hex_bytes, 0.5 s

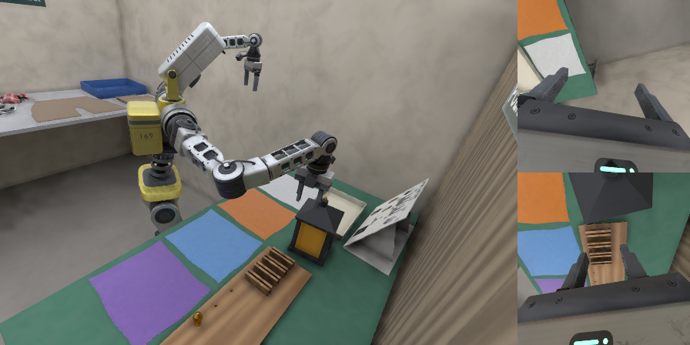R 226 485 689, 0 100 0, 87 0 -49, 52. L -7 283 1366, 0 100 0, -41 0 91, 110. Base. Camera 1596, 6 50 86, 99 -13 0

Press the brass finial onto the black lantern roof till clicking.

36A663907808811800871800800800800800800000800800800
